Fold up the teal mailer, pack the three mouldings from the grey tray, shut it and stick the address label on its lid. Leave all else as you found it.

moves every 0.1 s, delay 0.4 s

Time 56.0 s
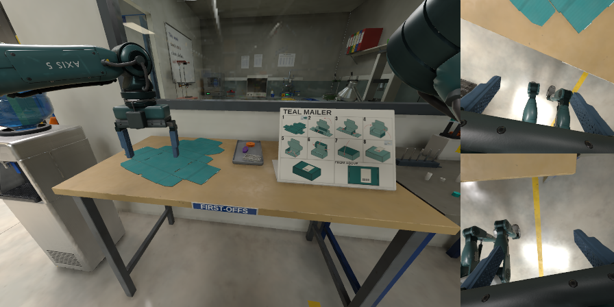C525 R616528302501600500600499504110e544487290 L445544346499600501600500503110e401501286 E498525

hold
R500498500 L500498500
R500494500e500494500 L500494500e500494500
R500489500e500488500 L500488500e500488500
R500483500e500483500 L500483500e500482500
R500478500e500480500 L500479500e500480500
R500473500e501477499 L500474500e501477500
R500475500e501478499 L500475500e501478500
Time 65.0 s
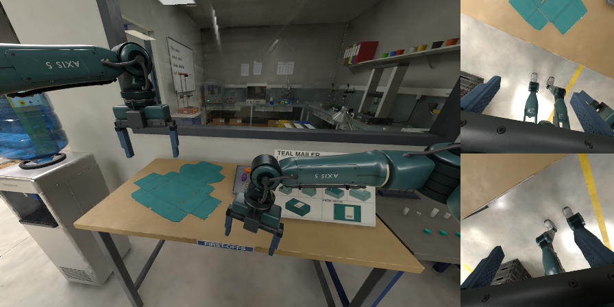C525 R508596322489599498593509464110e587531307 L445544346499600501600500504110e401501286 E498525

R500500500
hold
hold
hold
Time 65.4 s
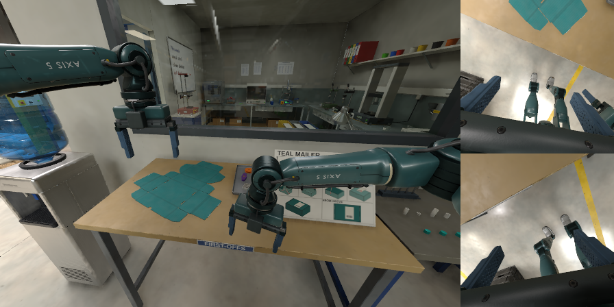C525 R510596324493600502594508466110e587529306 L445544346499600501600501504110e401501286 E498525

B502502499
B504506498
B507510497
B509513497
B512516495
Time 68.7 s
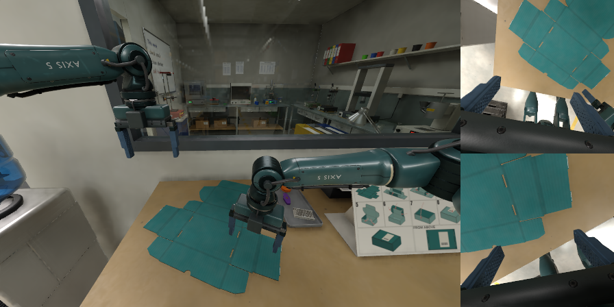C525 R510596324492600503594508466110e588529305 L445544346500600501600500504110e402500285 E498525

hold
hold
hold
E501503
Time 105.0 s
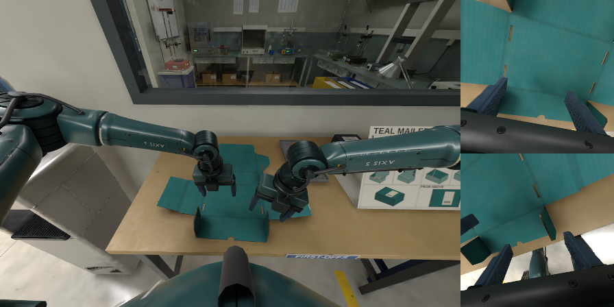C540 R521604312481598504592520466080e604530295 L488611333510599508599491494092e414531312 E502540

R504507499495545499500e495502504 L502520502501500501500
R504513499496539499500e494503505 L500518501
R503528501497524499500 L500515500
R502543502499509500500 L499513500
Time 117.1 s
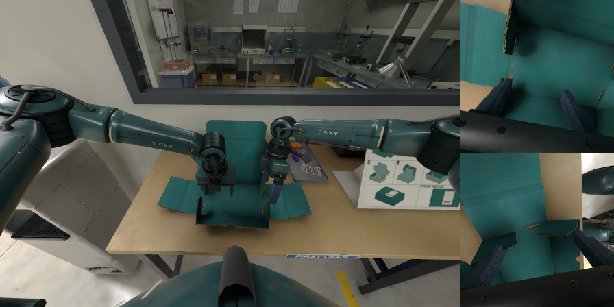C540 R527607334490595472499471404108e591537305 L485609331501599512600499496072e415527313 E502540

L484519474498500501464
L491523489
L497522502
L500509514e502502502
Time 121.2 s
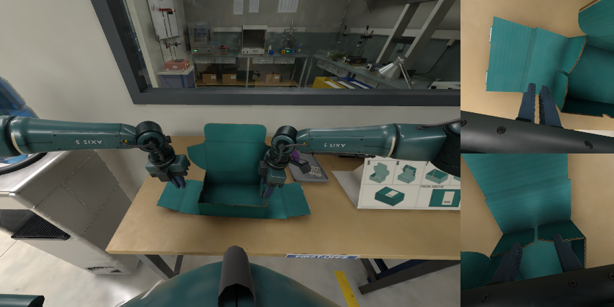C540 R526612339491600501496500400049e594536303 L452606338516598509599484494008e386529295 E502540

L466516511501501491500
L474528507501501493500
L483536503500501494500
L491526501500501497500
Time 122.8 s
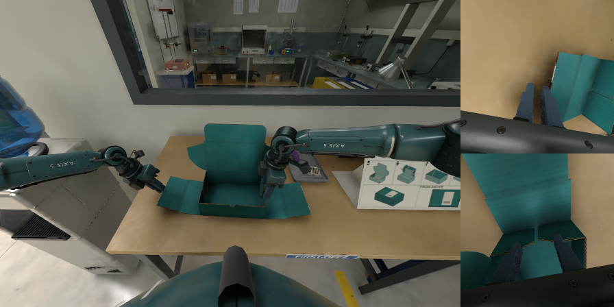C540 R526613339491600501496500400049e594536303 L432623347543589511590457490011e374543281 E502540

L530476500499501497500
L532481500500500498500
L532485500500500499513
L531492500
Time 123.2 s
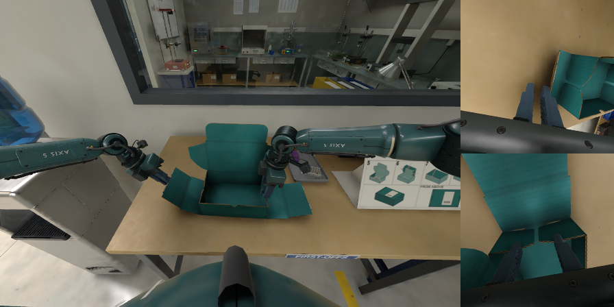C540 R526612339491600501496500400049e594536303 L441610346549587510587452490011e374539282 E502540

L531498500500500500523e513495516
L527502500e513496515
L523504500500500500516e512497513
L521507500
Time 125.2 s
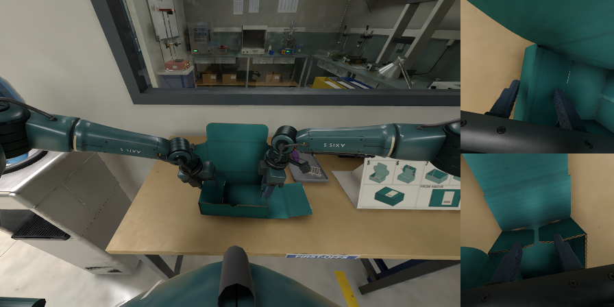C540 R526612339491600501496500400049e594536303 L477617345525594522597476491054e401530307 E502540

L494507500515498505500e500520502
L496504500510498502500e496516500
Re498498501
hold
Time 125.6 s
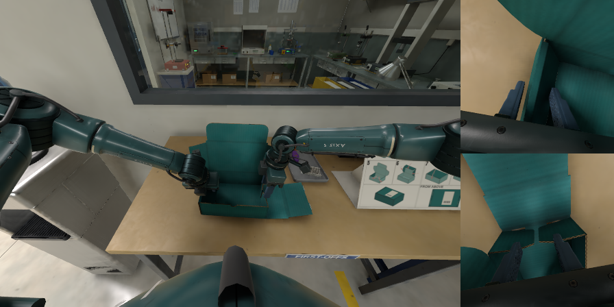C540 R526612339491600501496500400049e594536303 L475621345505591541600497494040e410529311 E502540

L499501501499500500489
hold
hold
L499500500
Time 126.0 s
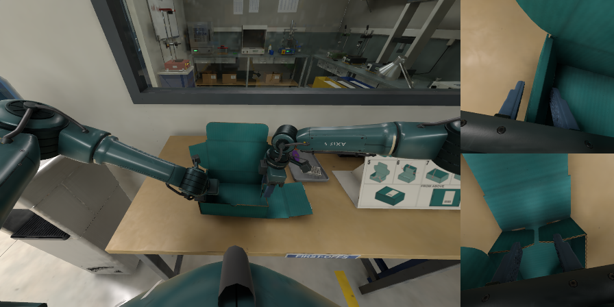C540 R526612339491600501496500400049e594535303 L474622345502586552600500496040e410534311 E502540

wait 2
L496499501500504494470
L492499501500507489500
L492499501500506491500
L497499501500502498500
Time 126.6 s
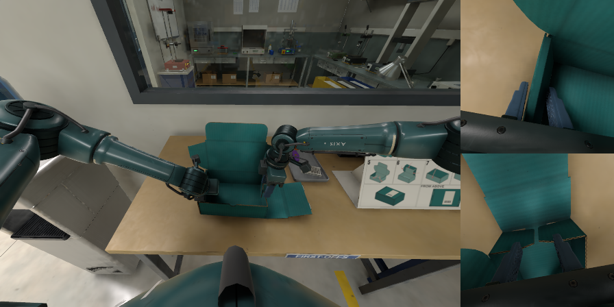C540 R526612339491600501496500400049e594535303 L474622345503586551600499496029e409534311 E502540

L501500500500497506500
L501501500500494512500
L502501500500495509500
L501501500500498504500
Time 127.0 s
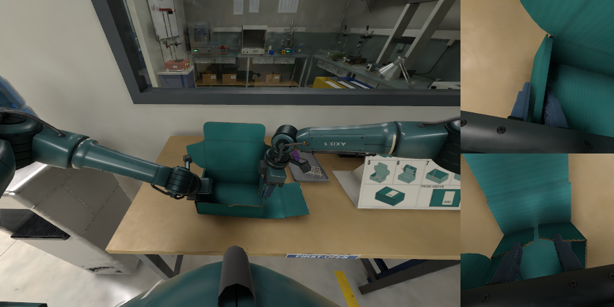C540 R526612339491600501496500400049e594535303 L472622345516585551599488489019e401535307 E502540

R500506499
hold
hold
L500505501500499501497
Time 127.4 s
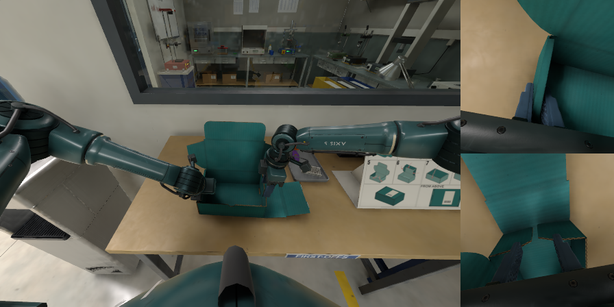C540 R526611339491600501496500400049e594535303 L471622345504586551600499495009e407534310 E502540

L500508501
L500512501
L500516501500499501508
L500519501
L500516501
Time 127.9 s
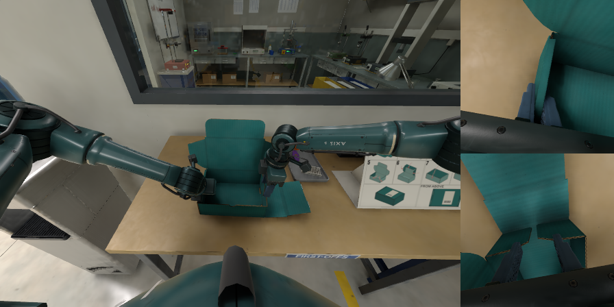C539 R526611340491600501496500400049e594535303 L472622345503586551600499495009e407534310 E502540

L500511501
hold
L500509501
hold
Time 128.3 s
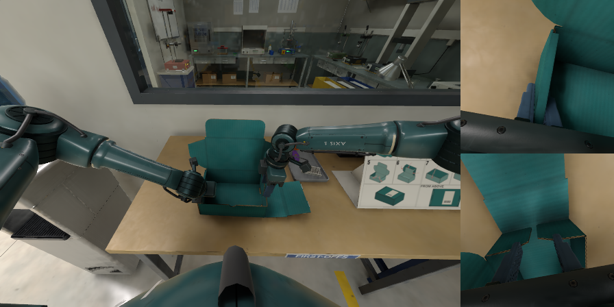C540 R526611340491600501496500400049e594535303 L472625345503586551600499495010e408536311 E502540

hold
R501507499496500500500
R501508499492499500500
R501508499492499500500
R500507500494500500497
R500508501495500500500
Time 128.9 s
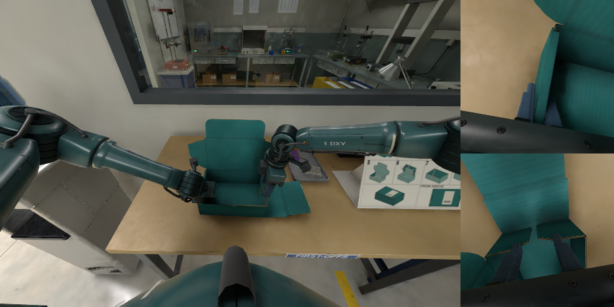C539 R526611340491600500496500400049e594535303 L472625345503586551600499495009e408536311 E502540

R501508500496500500500
R501507500497499500500
R501507501
hold
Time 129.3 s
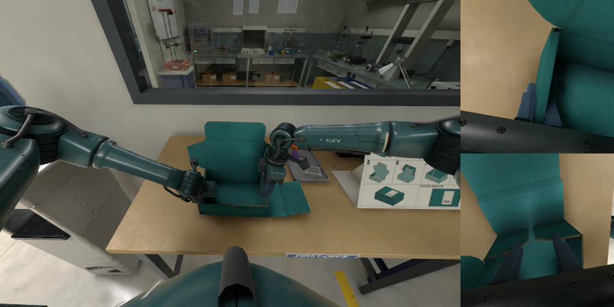C539 R526612339490599491496491400044e593536304 L472626345503586551600499495009e408536311 E502540

hold
hold
hold
R501494501 L500507501501499501490
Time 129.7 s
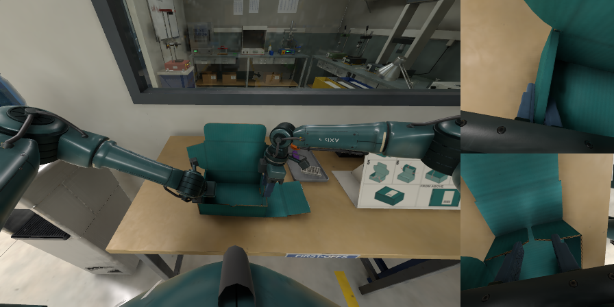C539 R526612339490599489497489401044e592537305 L472626345503586551600499495009e408536311 E502540

R503483502500498499494
R510481503504484500500 L499505501
R517488503508468501491 L499504501
R522493504511458502500 L499503501
R523495504513455502493e522497484
R523496504513455502500e524497481 L499502501
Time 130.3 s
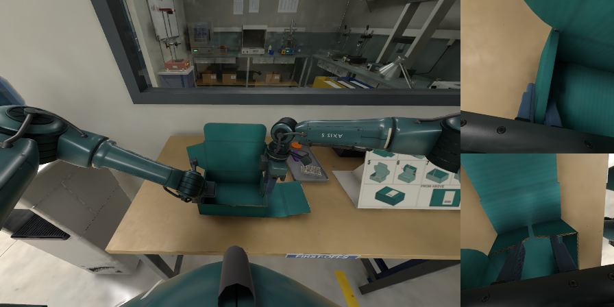C540 R527607339491599490501490401038e593535304 L472625345503586551600499495009e408536311 E502540

R523497504513455502493e523500480
R523497504512455502500e525503477
R523496503512456502495e523502476
R525499502512461503500
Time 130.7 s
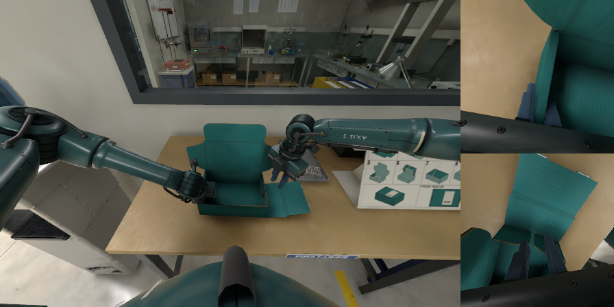C540 R536604340491600502559507420024e601534298 L471626344503586551600499495009e408537311 E502540

R529501501510467504500
R537506500506480507500
R542511499503492509500
R541517498501498510500
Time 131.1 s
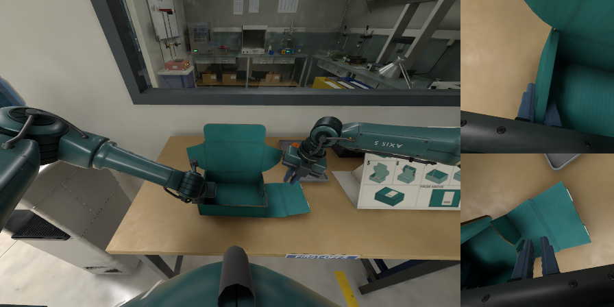C540 R546602342483598512595520475012e611533288 L471626345503586551600499495009e408536311 E502540

R537523498500499510500
R529533499500499508500
R519537500501499506500
R509526500
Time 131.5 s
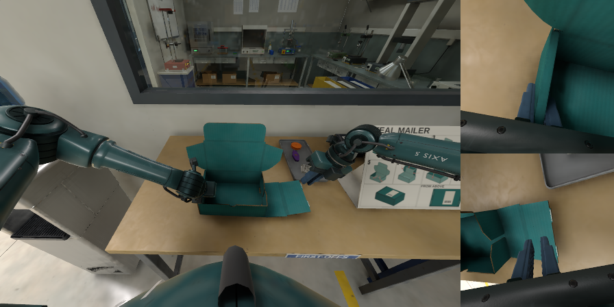C540 R563605342469594515595531501012e621538274 L471625345503586551600499495009e408536311 E502540

Re499500502
R500501500
hold
R499503500
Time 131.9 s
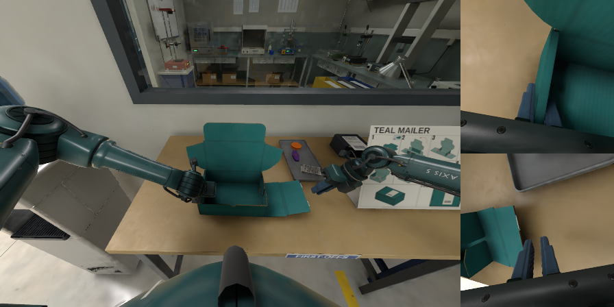C540 R574619341458590514591542502012e625544267 L471625345503586551600500495009e408536311 E502540

R495511504
R489519507500499500500
R481511506
R475496503500499501500
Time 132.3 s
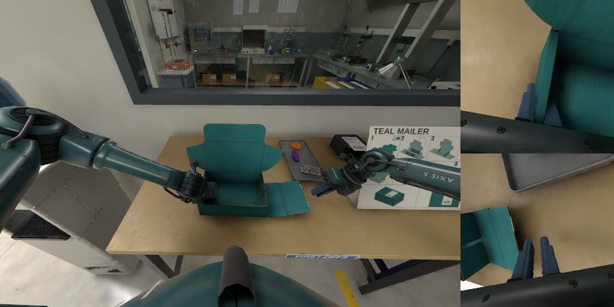C540 R574620341458590515591542502012e624544268 L471626345503586551600500495009e408537311 E502540

R477480501500500502500
R480471501500500503500
R478470500500499504500
R476471501500499504500
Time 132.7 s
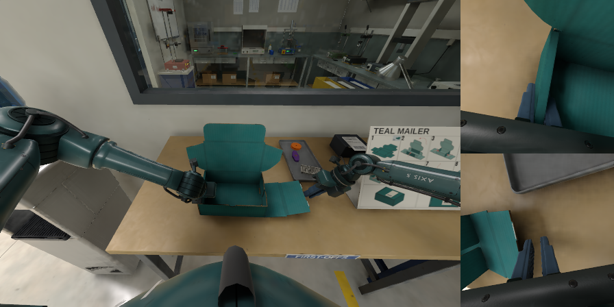C540 R568625343458590514591542503012e622547272 L471626344503586551600500495009e408537311 E502540

R474473501500499504500e497490507
R471476502500499504500
R469481502
R468485502500500501512
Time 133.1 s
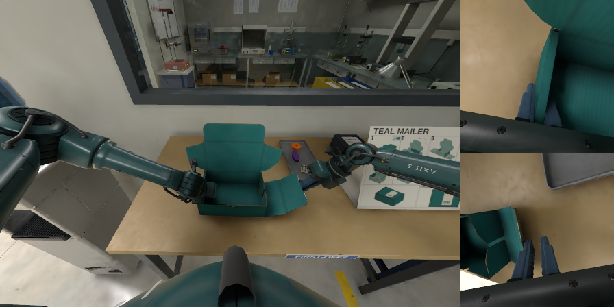C540 R558612343453587514588547503012e622544273 L471626345503586551600500495009e408537311 E502540

R469491502500500500500
R470498502500500500521
R473502502
R476505502500500500516
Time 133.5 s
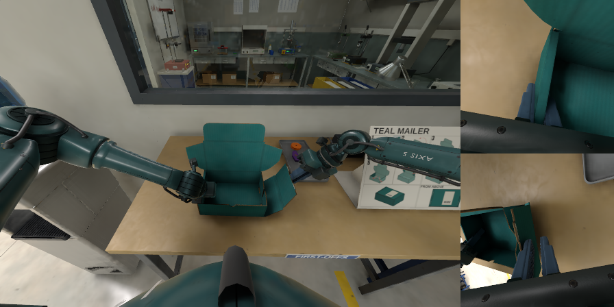C540 R546603344450586514587550504012e620541277 L471626345503586551600500496009e408536311 E502540

R479507502
R482509502500500500517
R484512502500500501500e490503511
R486514502500499502518e492503509
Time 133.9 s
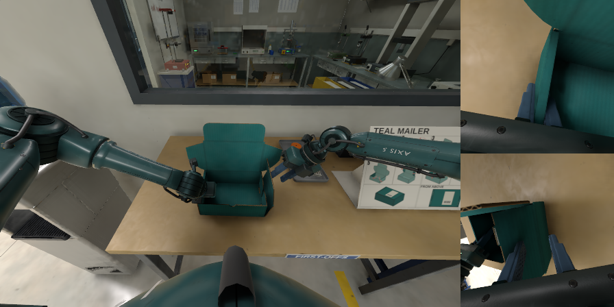C540 R533602344450586514587550504046e614540286 L471626345503586551600500496009e408536311 E502540

R487515501500499502500 L501502500
R487515501500500502500
R488512500501500500500
R490511500501501495488
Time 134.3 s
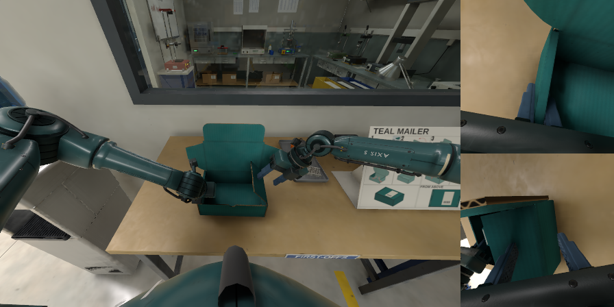C540 R526607345449585514586551504071e610541290 L471626345502586551600500496009e408537311 E502540

R493509500502502489500
R497509500503503484488
R501510500504503482500
R502510500506503482494
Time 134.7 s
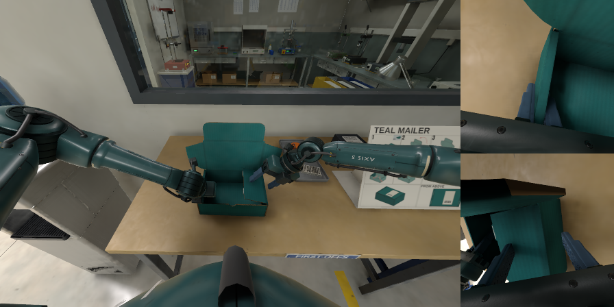C540 R521611345449585514586551505075e607543292 L471625345502586551600500496009e408536311 E502540

R503511500507504483500
R504512499509504484493
R505514499510504485500
R506513499512505486492
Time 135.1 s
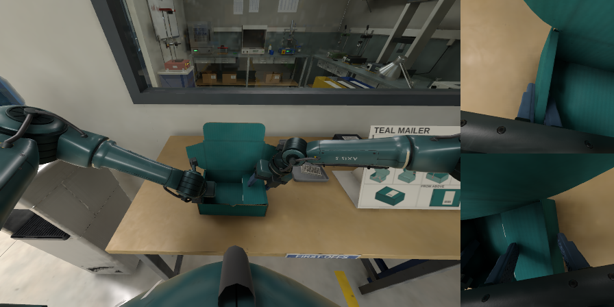C540 R520615345470593521595530503056e600539299 L471625345503586551600500496009e408536311 E502540

R506510499514504490500
R505506499515502494500
R503503500510501497500
hold
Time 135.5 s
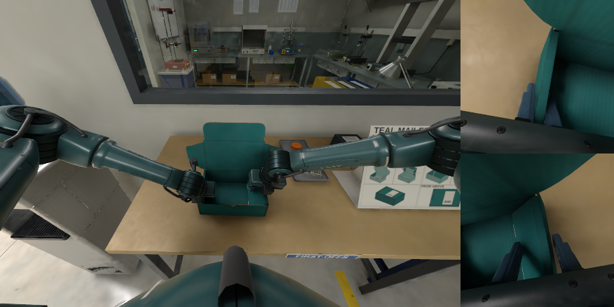C540 R522620345493593536600507500043e592537304 L471625345502586551600500496009e408536311 E502540

hold
R501501500499500500489
hold
hold
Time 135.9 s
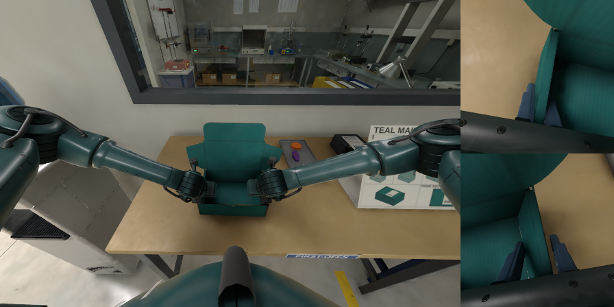C540 R523622344502585552600500497040e588539306 L471625345503586551600500495009e408536311 E502540

R501500500500500500497
hold
hold
hold
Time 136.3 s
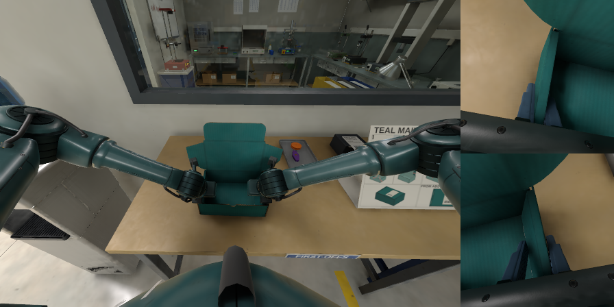C540 R523622344501586551600500497030e588539306 L471625344503586551600500495009e408536311 E502540

hold
hold
hold
R499499499
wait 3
R503499500500496506490
R506498499500493512490
R506498499500495509490
R504500500500498501490
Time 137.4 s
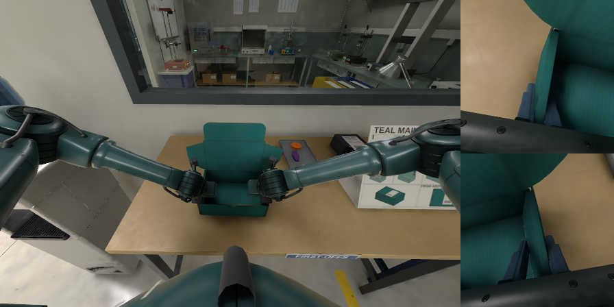C540 R523622344501586552600501497027e589539306 L471625344503586551600499495009e408536311 E502540

R502501500500503493490
R502501500500507487490
R501501500500505490491
R501501500500502495492
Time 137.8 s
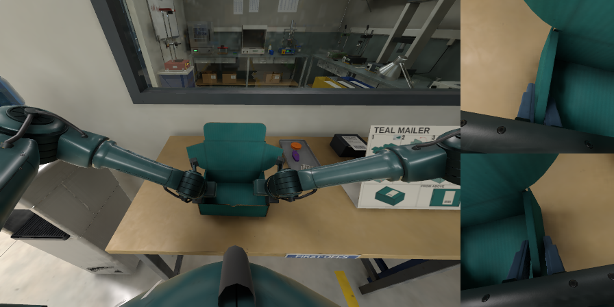C540 R524621344488585551599512503020e597540301 L472625344503586551600499495009e408536311 E502540

R502501500500500498493
R501502500500500499494
R500502500500500499494
R500502500499500499495
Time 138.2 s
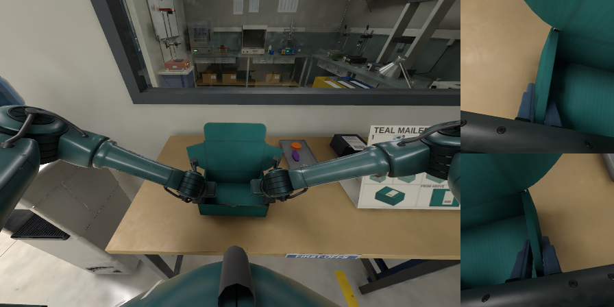C540 R525621344500586552600502497015e591539305 L472625344503586551600500495009e408536311 E502540

R500502500499500499495
R500502500499500499495
hold
hold
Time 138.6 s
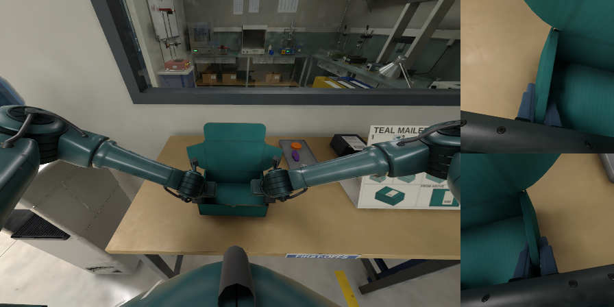C540 R525621344501585552600501497009e591539305 L472625344503586551600500495009e408536311 E502540

R499505500500500499508
R499509500
R499513500
R499514500
R500514500
R500514500
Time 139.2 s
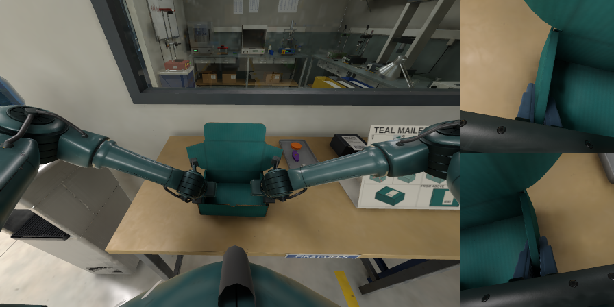C540 R525621344501585552600500497010e591539305 L472625344503586551600500495009e408536311 E502540

hold
R500509501
R500508501500501500500
hold
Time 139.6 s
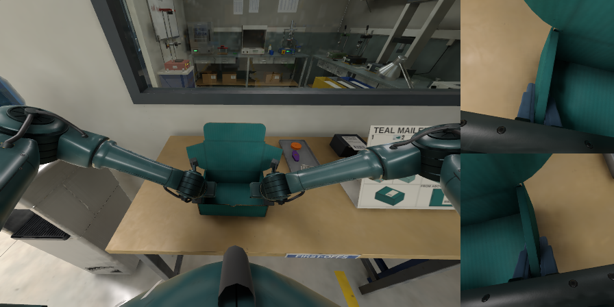C540 R525625344502585552600500497009e590541306 L471625344503586551600500495009e408536311 E502540

hold
R502507501501502497510 L497503502501498503510
R505507501501504494518 L494503502501496506519
R507506500500506492500 L493504502501494509500
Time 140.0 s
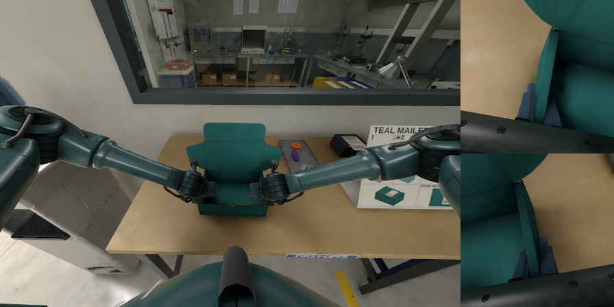C539 R525625344501586551600500497009e590541306 L471626345503586551600500495009e408536311 E502540

R507505500501506492519 L493504503501494509520
R506504500501505492500 L493504503501494508500
R506504500501505492507 L494505503501495507506
R504506500 L496507503501496505500
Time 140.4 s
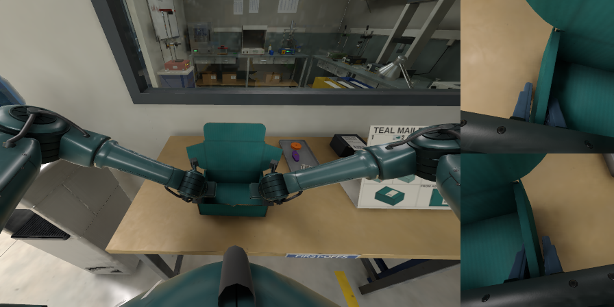C539 R526626344506586551600496495022e588541306 L470626345498586551600503498021e409536312 E502540

R502508500501502497500 L497509503501498503500
R501510500 L498510503501499502500
R501511500501501498500 L498511502501499502500
R501511501
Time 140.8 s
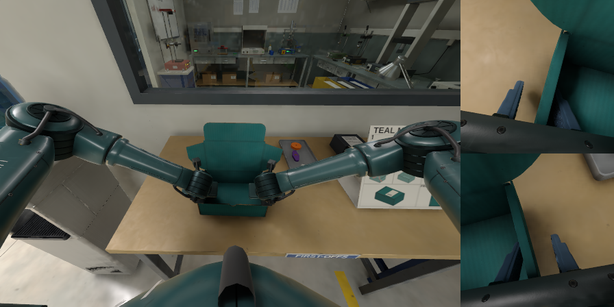C539 R529625344518585549598485488043e584541309 L468625345485585550599514505043e414536314 E502540

hold
L499511503
hold
R501510501
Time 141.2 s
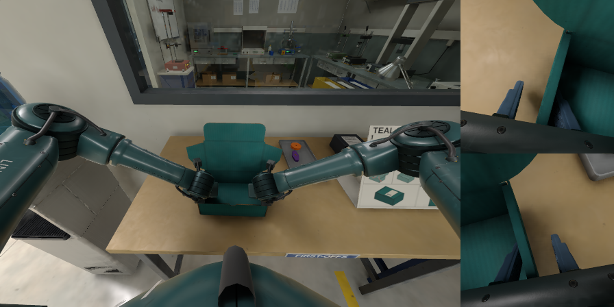C539 R529626344521585549598483487043e583541309 L467626345483585550598516506043e415536314 E502540

hold
R500509501502500499497 L499509503502499501497
R497501502503498503500 L503501504502501497500
R493492503503496508500 L506492504502504493500
R491483503503494510500 L508483505503506490500
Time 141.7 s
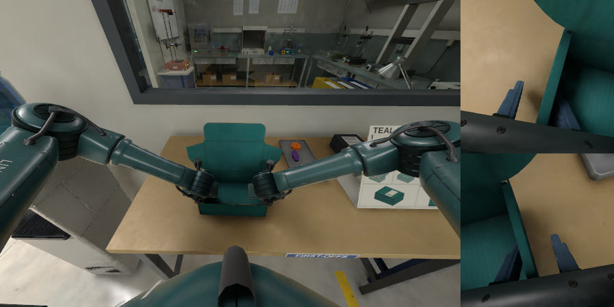C539 R529626344521585548598483487043e583541309 L467626345483585549599516506043e415536314 E502540

R491478503503493511500e517486491 L509479502502507489500e483486492
R494486501e511490494 L506486500501504493500e489489495
R498496501501499502500 Le498497499
hold
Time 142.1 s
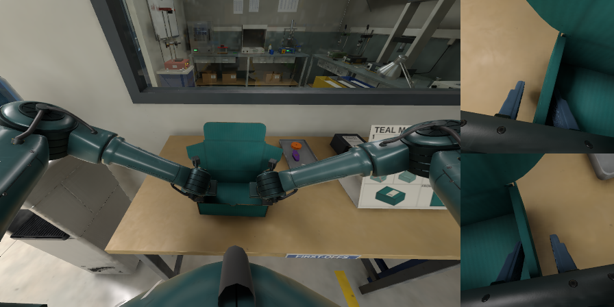C540 R527623343511586550599492492040e586540307 L469623345492586550600508502040e412535312 E502540

hold
L500500500
R500500500
R500492497496500500500 L500492497496500500500
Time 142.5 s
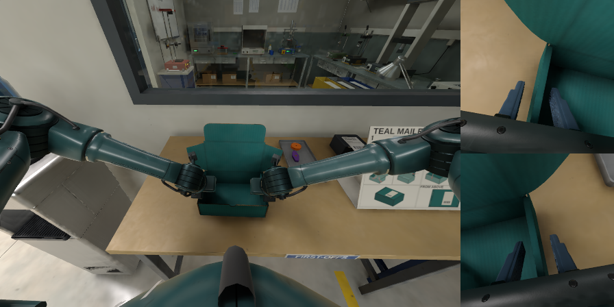C540 R525619344502586552600500497040e591538305 L471620345502586551600500497040e407532310 E502540

R500476491488500501500 L500476491488500500500
R500464486483500501500 L499464485483500500500
R501461484481500501500 L499461483481500500500
R512469485484504501529 L491466480483500500510
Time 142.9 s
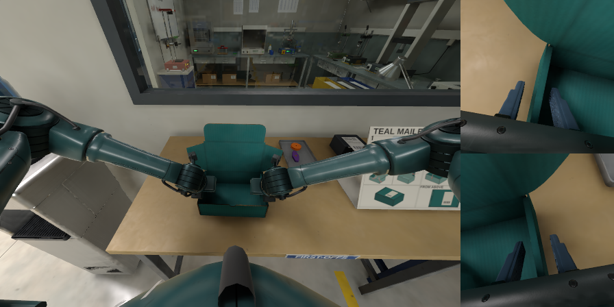C540 R525619343502586551600500497040e591538305 L471620345501586551600500497040e407532310 E502540

R529482489490510502500 L477474477488500500500
R543493492495516502500 L465481473492500501500
R551498494498519502500 L458484471494500500500
R553500495499520501500e533501468 L456486471494500500500
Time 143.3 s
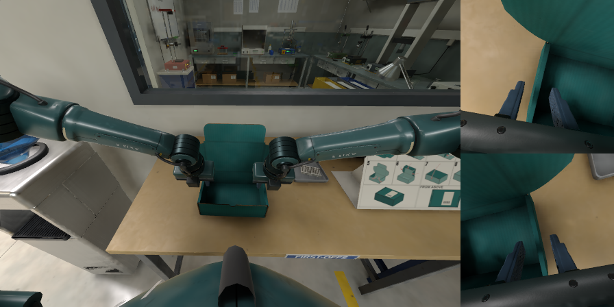C540 R526605338501595530600500496040e594528302 L470605339501596529600500497040e404522307 E502540

R554501495499520501500e530502467 L454487471494500501500e459501457
R550501500498521501500e524504471 L465491478496500501500e471502466
R547502507498523501500e517506479 L483496489
R541502519498527501500e506502492 L496500497
